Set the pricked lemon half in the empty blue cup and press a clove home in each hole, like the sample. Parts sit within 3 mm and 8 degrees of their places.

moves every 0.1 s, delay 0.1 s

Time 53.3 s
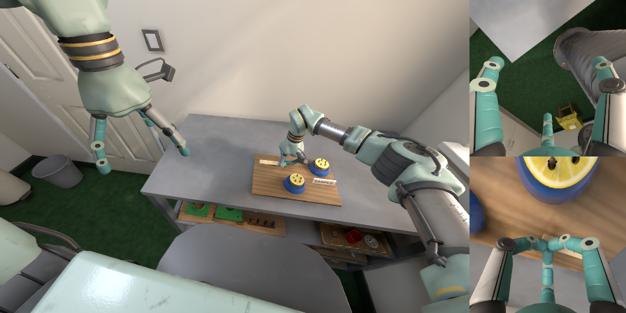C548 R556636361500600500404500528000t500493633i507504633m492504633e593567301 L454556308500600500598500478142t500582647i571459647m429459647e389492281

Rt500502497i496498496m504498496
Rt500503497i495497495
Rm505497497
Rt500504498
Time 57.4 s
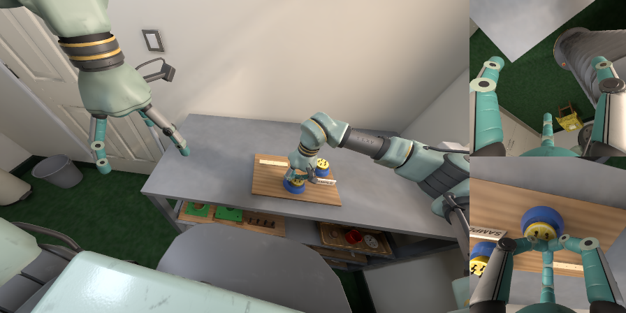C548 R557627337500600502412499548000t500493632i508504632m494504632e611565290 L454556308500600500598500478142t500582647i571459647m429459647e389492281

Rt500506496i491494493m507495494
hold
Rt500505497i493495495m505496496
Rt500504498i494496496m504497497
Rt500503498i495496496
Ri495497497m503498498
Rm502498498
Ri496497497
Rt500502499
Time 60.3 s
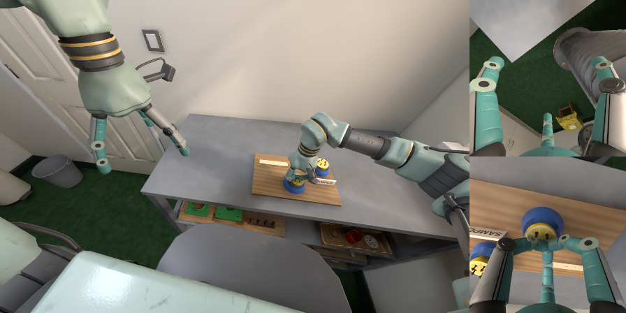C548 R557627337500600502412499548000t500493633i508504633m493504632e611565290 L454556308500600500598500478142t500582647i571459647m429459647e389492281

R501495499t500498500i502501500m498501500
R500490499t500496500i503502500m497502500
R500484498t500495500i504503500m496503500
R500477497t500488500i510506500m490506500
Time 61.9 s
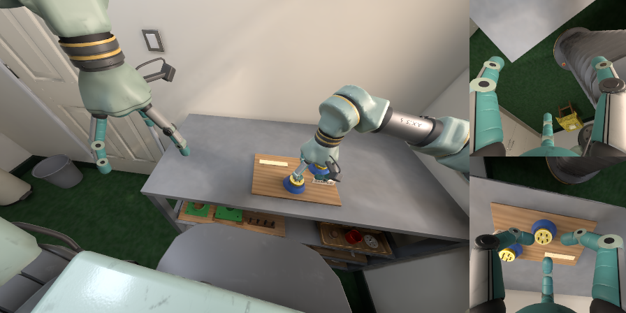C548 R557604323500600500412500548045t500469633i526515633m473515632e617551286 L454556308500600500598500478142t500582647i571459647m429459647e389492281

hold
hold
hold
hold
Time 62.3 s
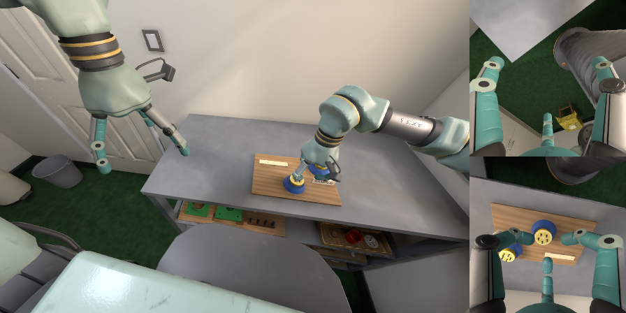C548 R557604323500600500412500548045t500469633i526515633m473515632e617551286 L454556308500600500598500478142t500582647i571459647m429459647e389492281

hold
hold
hold
hold
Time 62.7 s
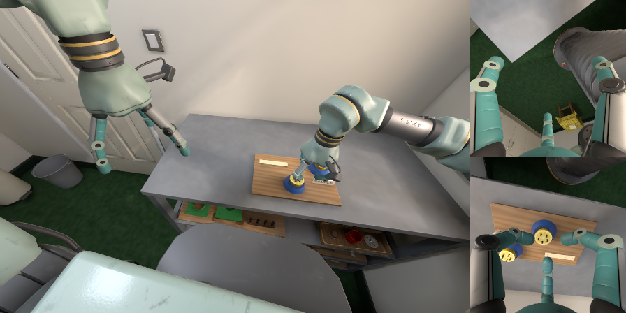C548 R557604323500600500412500548045t500469633i526515633m473515632e617551286 L454556308500600500598500478142t500582647i571459647m429459647e389492281

done
